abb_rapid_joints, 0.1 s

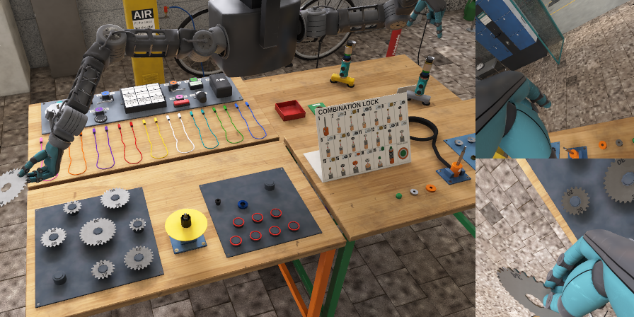R joints 42 106 -63 75 66 -48 -114, 314 -944 349, 25 -96 -14, -4 13 -99, 0, tips 16 41 124, 23 53 124, 8 52 124, -11 43 56. L joints 99 66 -45 103 75 -115 40, 462 400 632, 1 0 -100, -97 -25 -1, 72, tips 15 12 123, 15 -106 124, 6 -44 74, -10 -40 66. Torso joints 459. Base. Camera 1504 -812 1303, -68 34 -65, 43 90 2
T_ROB_R: MoveAbsJ [41.8,106.5,-62.9,74.6,65.6,-47.8,-114.4], vmax, fine, tool0;
T_ROB_R: g_MoveTo 0.0;
T_ROB_R: Set_thumb [15.6,40.5,123.7];
T_ROB_R: Set_index [23.1,53.3,123.9];
T_ROB_R: Set_middle [7.7,51.9,124.4];
T_ROB_R: Set_ring [-10.7,43.1,55.7];
T_ROB_L: MoveAbsJ [98.7,65.8,-45.2,103.0,74.7,-115.0,40.3], vmax, fine, tool0;
T_ROB_L: g_MoveTo 71.9;
T_ROB_L: Set_thumb [15.2,12.3,123.0];
T_ROB_L: Set_index [15.2,-105.6,123.7];
T_ROB_L: Set_middle [6.2,-43.6,74.2];
T_ROB_L: Set_ring [-10.0,-40.5,65.8];
Set_torso [458.5];
Set_base [0.0,0.0,0.0];

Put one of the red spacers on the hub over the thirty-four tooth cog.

T_ROB_R: MoveAbsJ [41.8,106.5,-62.9,74.7,65.4,-47.8,-114.3], vmax, fine, tool0;
T_ROB_R: g_MoveTo 0.5;
T_ROB_R: Set_thumb [12.9,62.6,113.5];
T_ROB_R: Set_index [22.1,48.4,122.0];
T_ROB_R: Set_middle [5.4,41.1,118.6];
T_ROB_R: Set_ring [-10.8,43.1,55.6];
T_ROB_L: MoveAbsJ [98.7,65.8,-45.2,103.1,74.7,-115.0,40.4], vmax, fine, tool0;
T_ROB_L: g_MoveTo 71.8;
T_ROB_L: Set_thumb [15.1,12.0,123.1];
T_ROB_L: Set_index [15.4,-105.7,124.0];
T_ROB_L: Set_middle [6.0,-43.2,74.6];
T_ROB_L: Set_ring [-10.0,-40.5,65.7];
Set_base [0.0,0.0,-5.8];
